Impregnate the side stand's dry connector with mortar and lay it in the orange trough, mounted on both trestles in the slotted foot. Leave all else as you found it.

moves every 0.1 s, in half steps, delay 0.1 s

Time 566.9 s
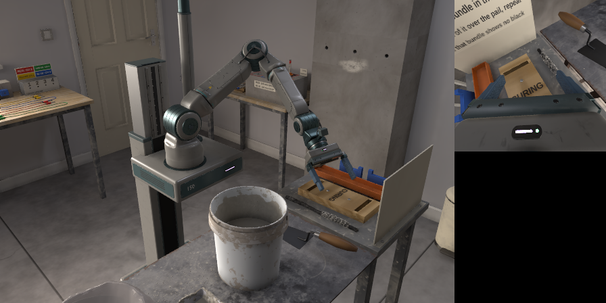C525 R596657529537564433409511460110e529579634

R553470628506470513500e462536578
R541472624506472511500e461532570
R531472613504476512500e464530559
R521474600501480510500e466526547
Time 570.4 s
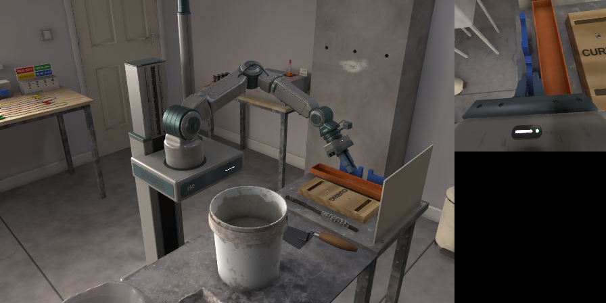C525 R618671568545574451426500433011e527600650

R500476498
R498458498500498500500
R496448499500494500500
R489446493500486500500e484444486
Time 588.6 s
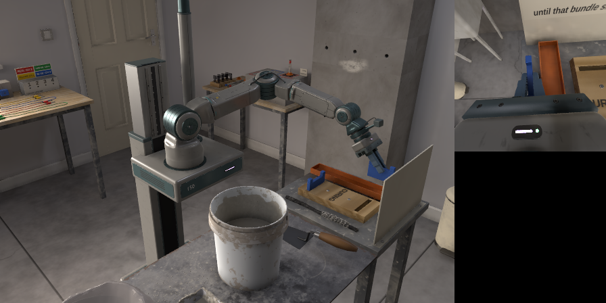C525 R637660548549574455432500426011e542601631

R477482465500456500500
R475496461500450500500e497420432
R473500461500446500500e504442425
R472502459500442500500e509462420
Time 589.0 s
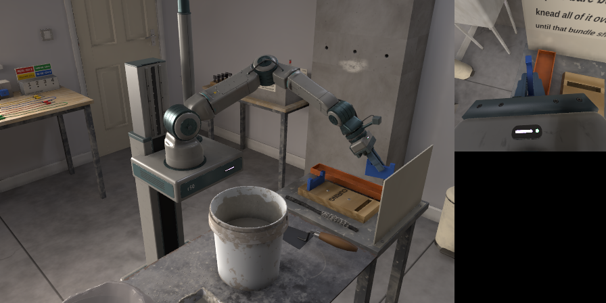C525 R632657540561574473460500409011e541585617

R470500460498442500500
R470500458498444500500
R468500460500444500500
R468500460500444500500
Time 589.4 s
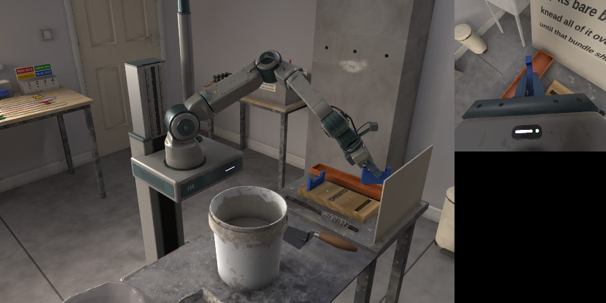C525 R626657531567574500500500400011e544581599

R466502458500444500500
R466502458500444500500
R464502456500444500500e510528408
R466504460500448500500e509534416
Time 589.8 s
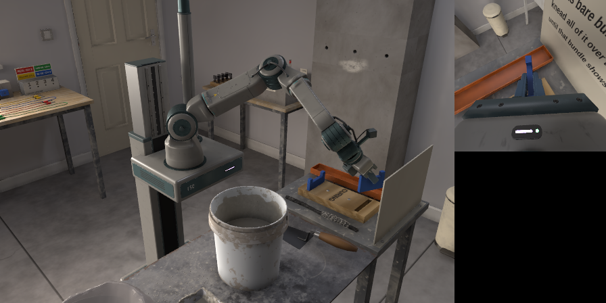C525 R618657523561574527541500409011e546584579

R469510466500456500500
R476512475500466498500
R483516482500478498500
R493514491500488500500
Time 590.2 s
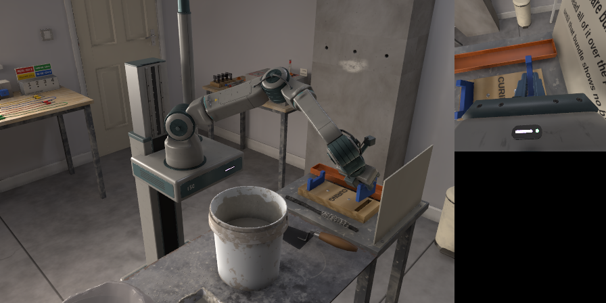C525 R612659516551574544566500425011e546590566

R497512496
hold
hold
hold
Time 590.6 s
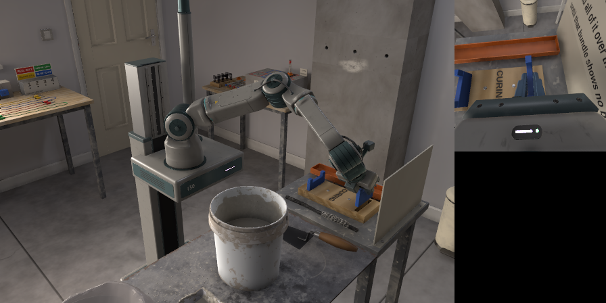C525 R612662515549574546568500427011e547591564

R500504498
R498508498
R498512498500498500500
R498516498
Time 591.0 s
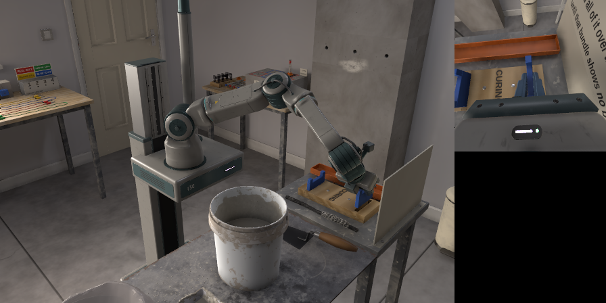C525 R611663515549574546569500427011e547592564

R497520496
R498520498
R500522500
R500524500
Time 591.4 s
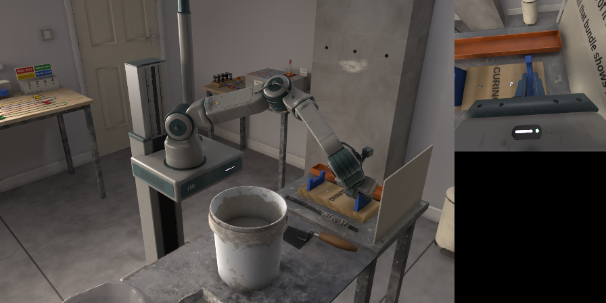C525 R611668515549574546569500428011e547595563

R500520498
R498514498
R498508500
hold
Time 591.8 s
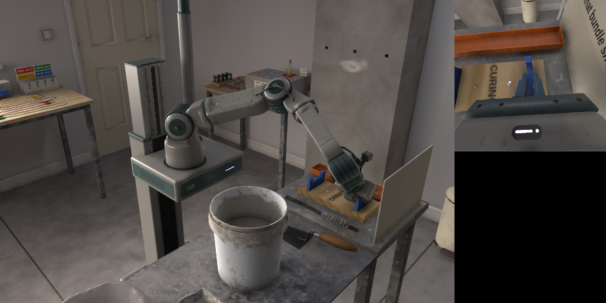C525 R611670515549574546569500428011e548596563

hold
R498510500500500502529
hold
R500504500500500500500
hold
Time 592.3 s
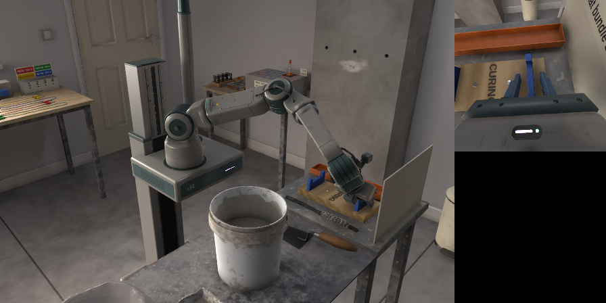C525 R611671515548575546569500428040e548596563

hold
hold
hold
R498488498
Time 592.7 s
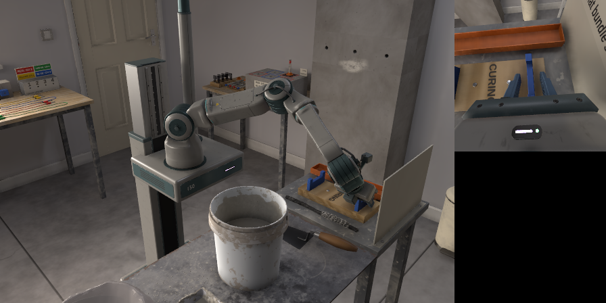C525 R611671515548574546569500427040e548596563

R497476496
R493460495500502500500
R492448497500506500500
R495446505500514500500e492464529
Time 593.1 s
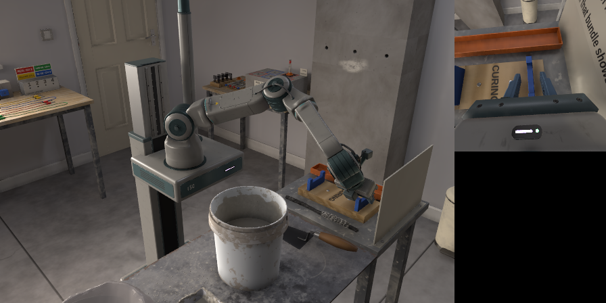C525 R610665514549574545568500427040e546591564

R498454516500524500500
R504470532500536500500
R508484541500546500500
R508496547502552500500
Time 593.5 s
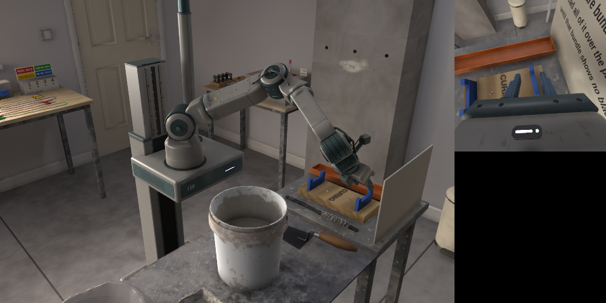C525 R610656518558574534551500414040e544582578

R509500549502554500500e484468603
R509502549500556502500
R509502549500556502500
R507500550500556500500
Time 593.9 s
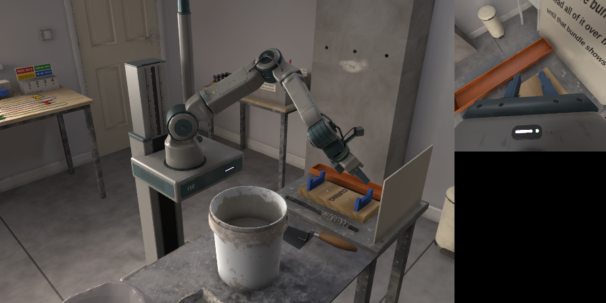C525 R613656529566574508512500401040e540575600

R504502548500556500500e469494603
R505500550500556502500e469502599
R505502550498556502500
R502502548498556502500
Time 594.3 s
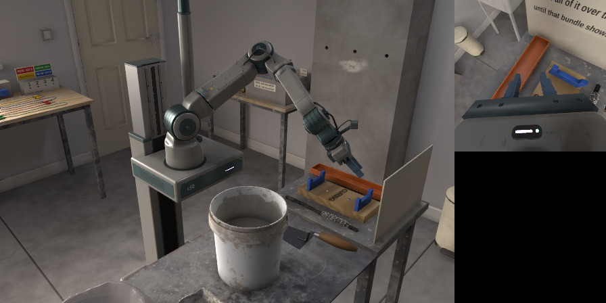C525 R614656539564574481471501404040e534575621

R502500546500554500500e471516572
R504500542500548500500e479534571
R503500536500542500500e489556572
R502500528500532500500
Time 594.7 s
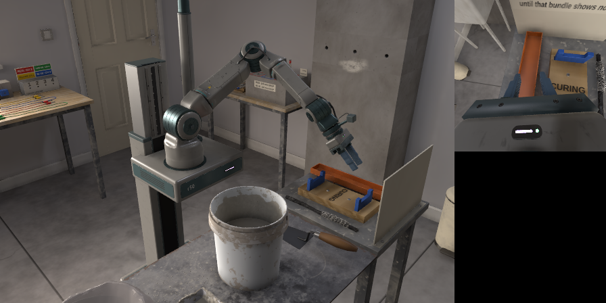C525 R615656549552575459438500422040e529581636

R500500518500522500500
R499500508502512498500
hold
R500500498500502500500
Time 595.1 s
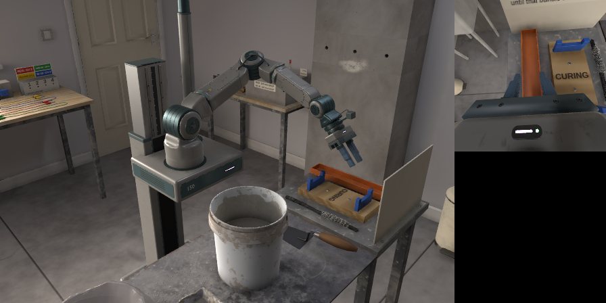C525 R615656553547574452428500431040e529588642

hold
hold
R500510498500500500536
R501522496
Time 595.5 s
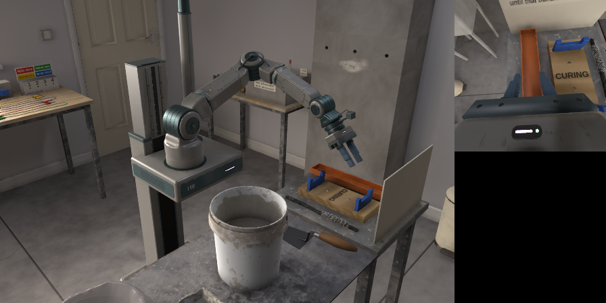C525 R615656552546574451427500431040e529589642

R507540493
R509552491
R509556489
R507554491500502500500
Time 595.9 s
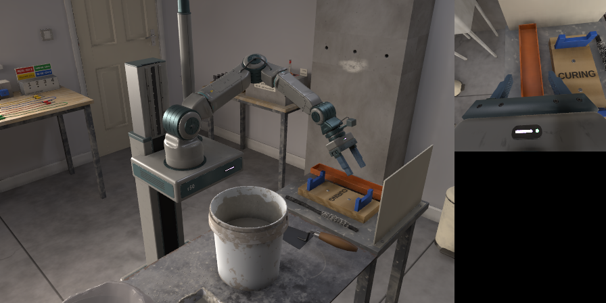C525 R616665551546574451427500431076e533593640

R507546493
R507536493
R505524495
R501516496
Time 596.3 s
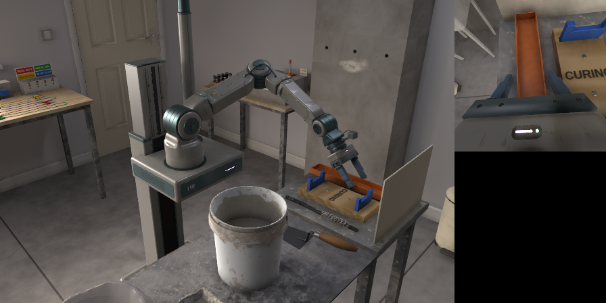C525 R618674549545574451427500432076e536597638

R500508498
hold
R500500500
hold
R500500500500500500493
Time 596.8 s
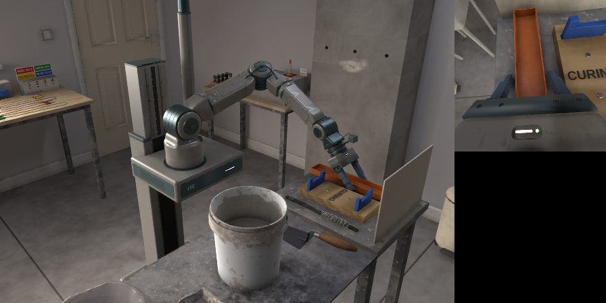C525 R618676549545574451427500432076e537597637

hold
R500500500500500500493
hold
R500498500500500500493
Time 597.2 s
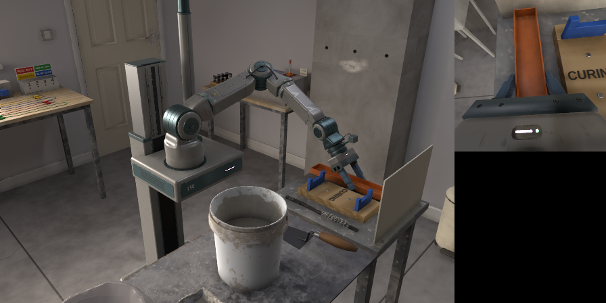C525 R618676549545574451427500432062e537597637

hold
R500498500500500500493
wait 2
R498498500500500498504
hold
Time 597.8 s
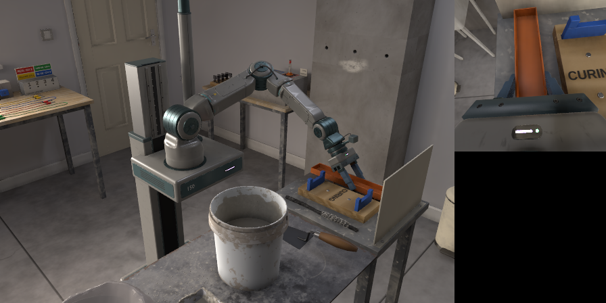C525 R618676549545574451427500432058e537597637

hold
R500500500
hold
hold
R500488498
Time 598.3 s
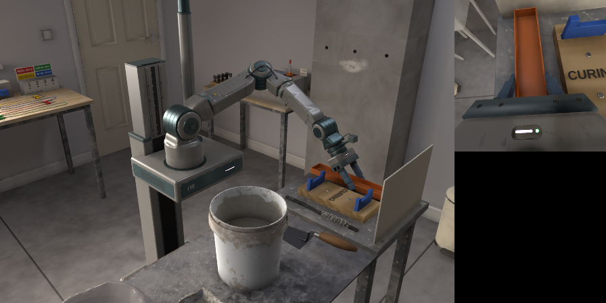C525 R618676549546574451427500432058e537597637

R500476498
R498458500
R498442500
R493430495
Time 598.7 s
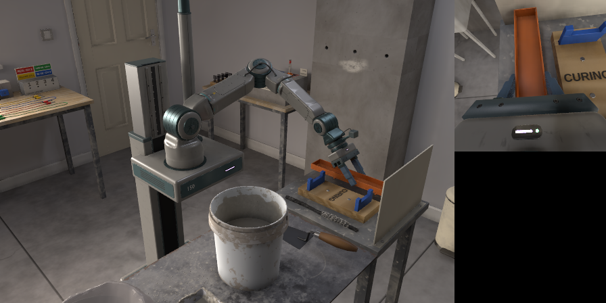C525 R618668549546574451427500432058e535593638

R488430487
R477442477e485464494
R463458467500500500500e488460485
R449476452e489452475
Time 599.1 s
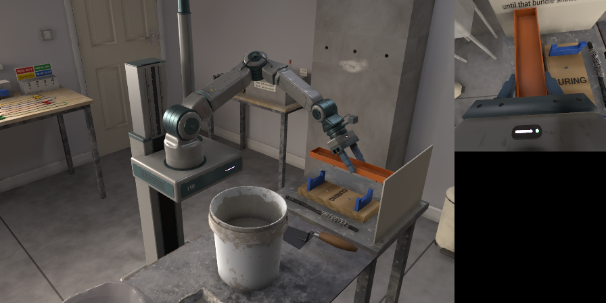C525 R613656544546574451427500432058e531585637

R440488443e489446463
R438498444e490450459
R442504447e495458460
R454506458
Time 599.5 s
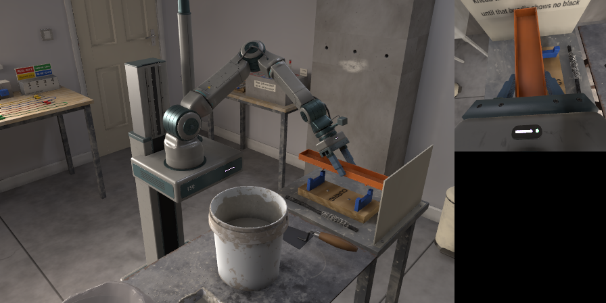C525 R600655533546574451427501432058e529574628

R468510470
R482510484
R491508493
R496504499
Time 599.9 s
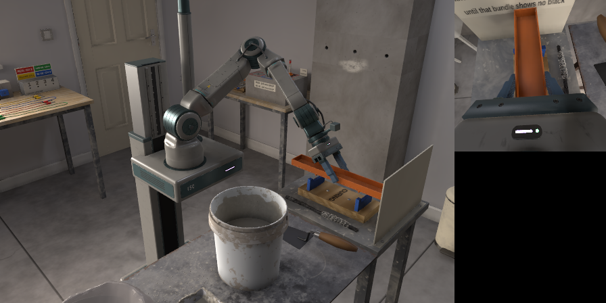C525 R596657528546574451427500432058e530572625

hold
hold
hold
R500506498493500507500
R499514496487500512500
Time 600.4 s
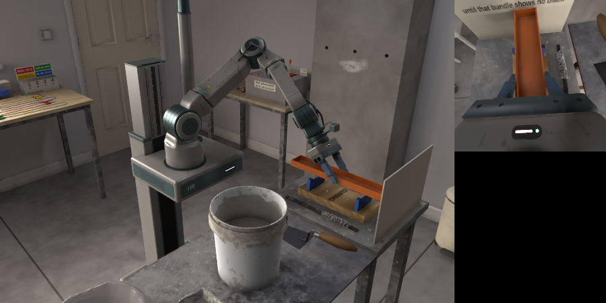C525 R595658528544574450427498432058e530573625

R500516498489500510500
R498514500
R500510500
R500506500
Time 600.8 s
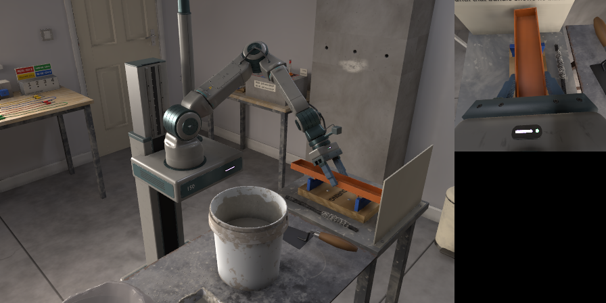C525 R595661528541574446427491432058e532577627

R502502502
R503500504
R502500502502498498500
R500500502505500495500
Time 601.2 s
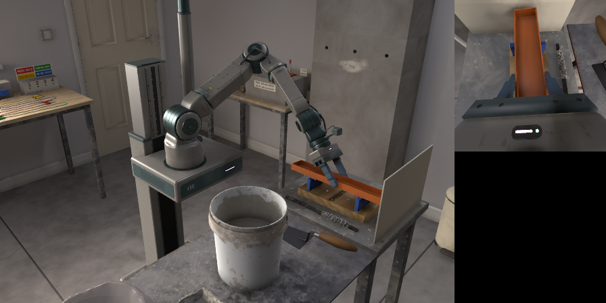C525 R596662528542574447427492432058e532577627

R498502500509500493500
R498506500509500491500
R498508498507500493500
R498508498
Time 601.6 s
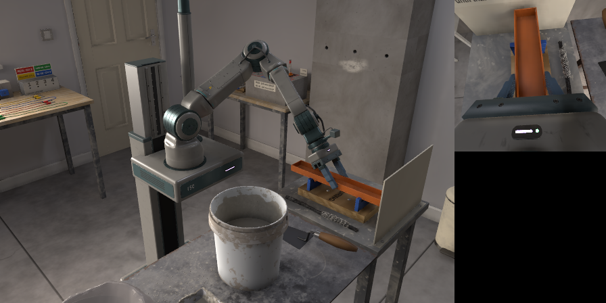C525 R596663528546574451427500432058e532576624

R500508500
R500508500
R498508500
R498506500
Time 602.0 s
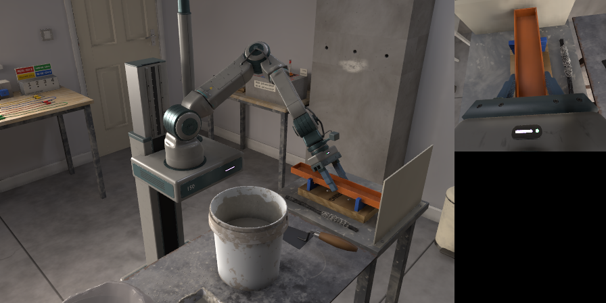C525 R596665528546574451427500432058e533577625

hold
hold
R500504500500500500522
hold
hold
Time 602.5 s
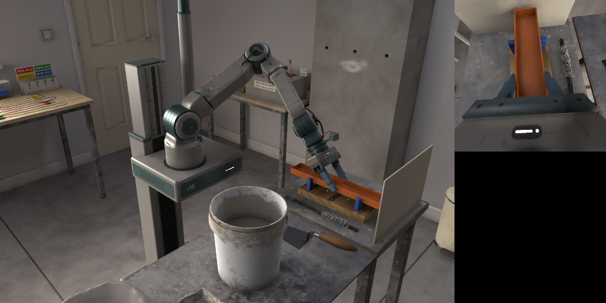C525 R596665528546574451427500432072e534578625

hold
hold
hold
R500490500
R500476498
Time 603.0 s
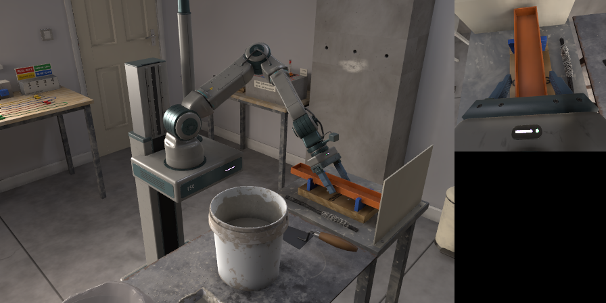C525 R596665528546574451427500432080e533577625

R497462492
R496454482
R491452463
R486458441
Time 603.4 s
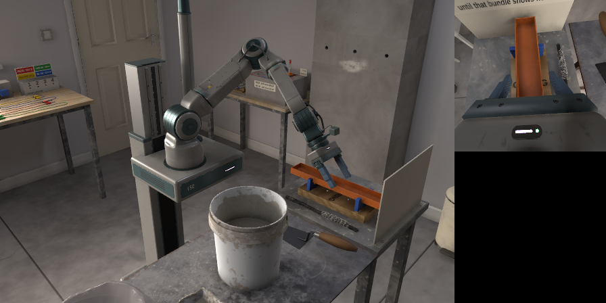C525 R595657526546574451427500432080e530570620

R481472418e515492450
R479484406e524502440
R480490410e524504438
R481492422
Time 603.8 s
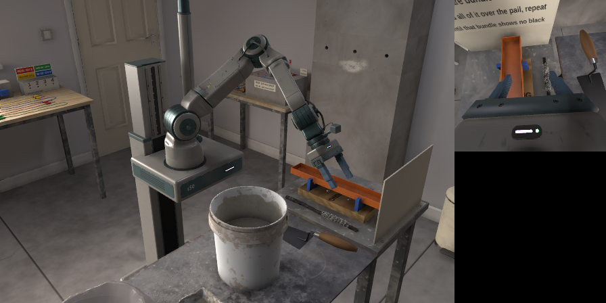C525 R591652508546574451427500432080e534569608

R486494443
R491498463
R496500482
hold
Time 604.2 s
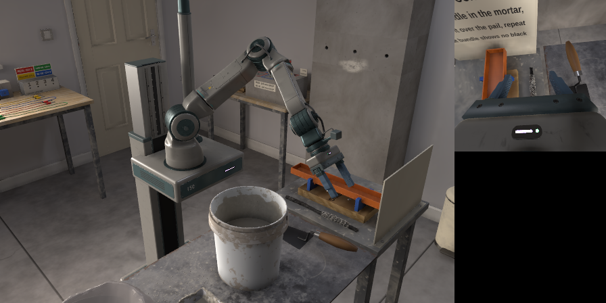C525 R588651497546574451427500432080e536569601

hold
hold
R502510498500500500460
R505522495500500500460
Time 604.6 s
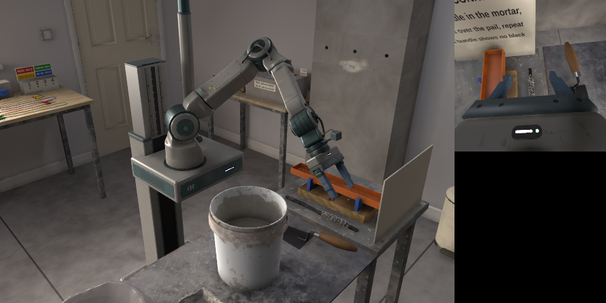C525 R588651497546574451427500432080e536570601

R511542492500500500463
R513556490
R515564488e537552487
R515566488
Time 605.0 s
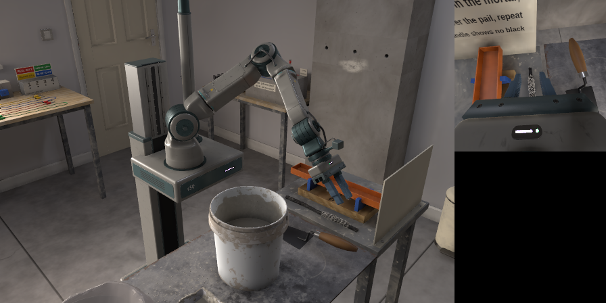C525 R590661495546574451427500432038e542578598

R513558488
R509548491
R505538493
R505530495
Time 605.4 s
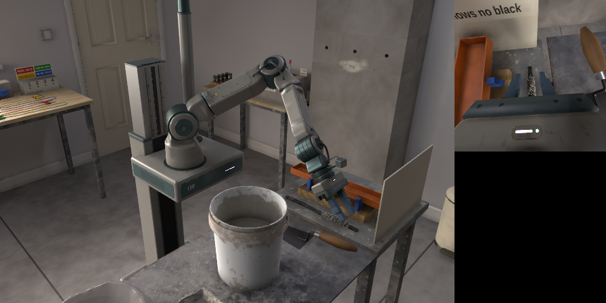C525 R593673493546574451427500432038e547587596

R503522496
R501512496
R500506498
R500502500
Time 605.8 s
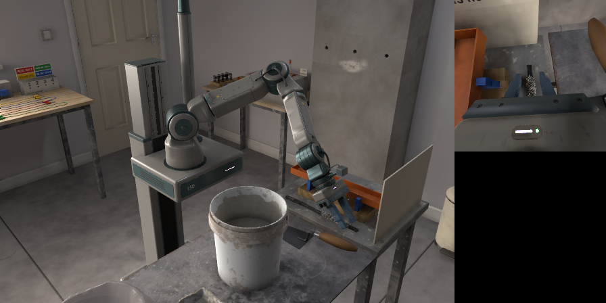C525 R594677492546574451427500432038e548589595

hold
hold
R500498500500498500462
hold
R500500500500500500500
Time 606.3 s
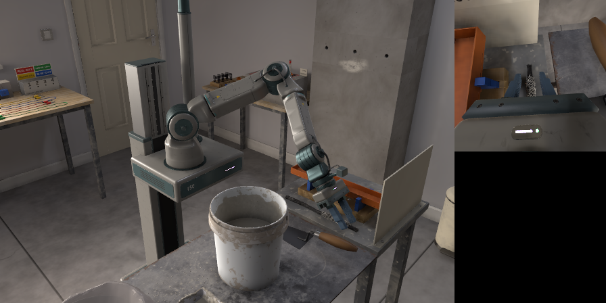C525 R594677492546574452428500431021e548589595

hold
hold
R500500500
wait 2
R498492500
R498482502
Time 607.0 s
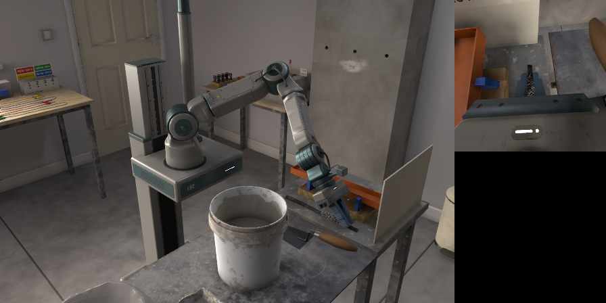C525 R594677492546574452428500431013e548589595

R497470504
R495458505e485470508
R493444505e477460511
R491432507e471450510
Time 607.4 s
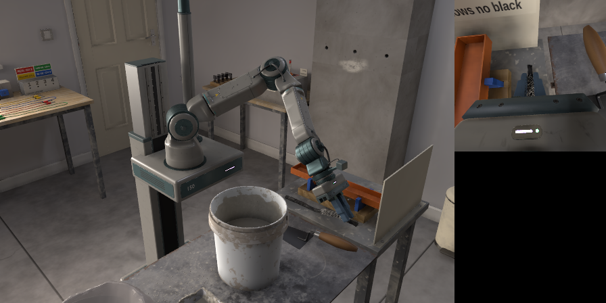C525 R593669493546574452428500431013e545582597

R489420506500502500500
R488410504500504500500
R486404498500508500500e462450517
R485400494498512500500e469466524
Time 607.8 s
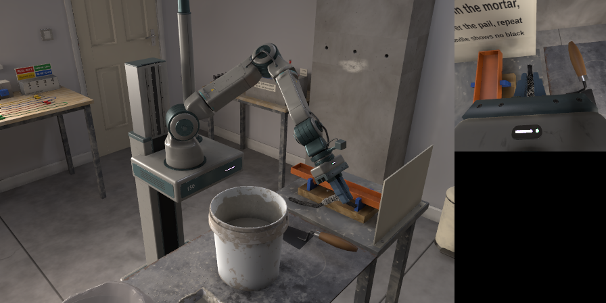C525 R591651494545574451426500433013e537570599

R484396488498516500500e480480529
R483392480498520498500e490494528
R481390476498524498500e499506524
R478388473498526498500e506512515
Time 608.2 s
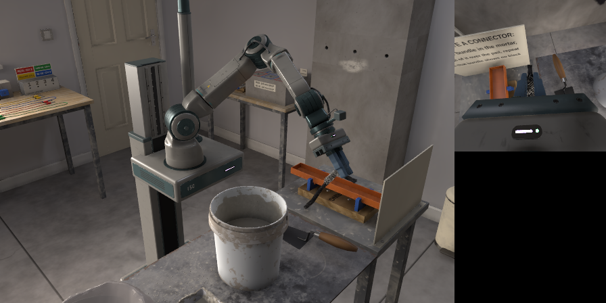C525 R587629491539573444418500443013e534568605

R472390469500526498500
R465396466500522498500
R457400463498518500500
R449404463498514500500
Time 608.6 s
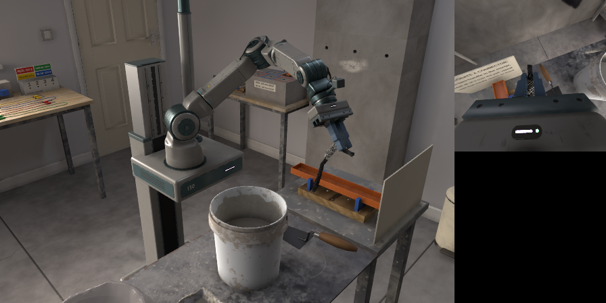C525 R580605485529573438409500458013e534568604

R440412460500510498500
R434418456500508498500
R425428454498506500500
R419440452500506500500
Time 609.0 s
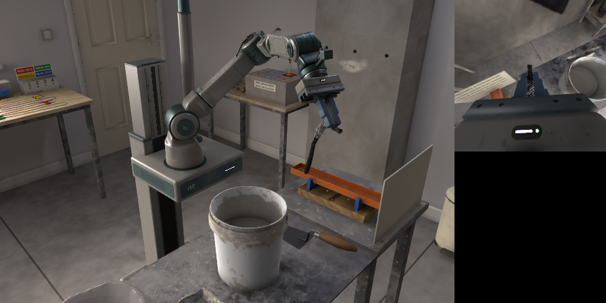C525 R567586476525572435406500465013e529561597

R415452451500508500500
R411462451500512500500
R411472453498518500500
R409480456498520500500
